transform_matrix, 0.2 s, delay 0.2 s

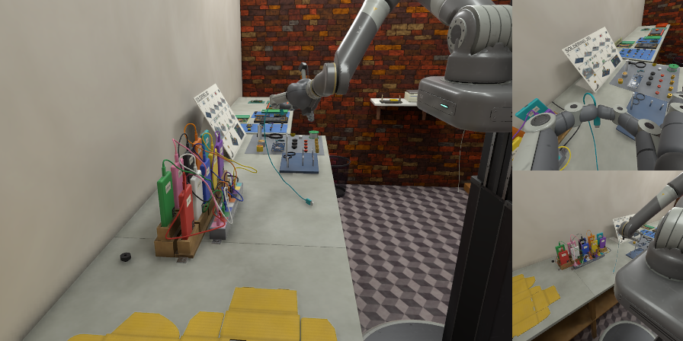R 485 -413 1070, 49 -76 -43, -87 -44 -23, 0, tips 0 -12 158, 30 123 158, 0 8 161, -30 121 161. Base. Camera 583 951 1338, 0 -94 -34, -100 1 -1
matrix: 0.016 -0.869 0.495 0.485 -0.487 -0.439 -0.755 -0.413 0.873 -0.229 -0.430 1.070; gripper: 0.000; thumb: 0.000 -0.012 0.158; index: 0.030 0.123 0.158; middle: 0.000 0.008 0.161; ring: -0.030 0.121 0.161
base: 0.000 0.000 0.000

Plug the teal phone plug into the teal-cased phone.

matrix: 0.024 -0.539 0.842 0.589 -0.258 -0.817 -0.515 -0.384 0.966 -0.204 -0.159 1.069; thumb: 0.000 -0.002 0.152; index: 0.030 0.126 0.155; middle: 0.000 -0.011 0.148
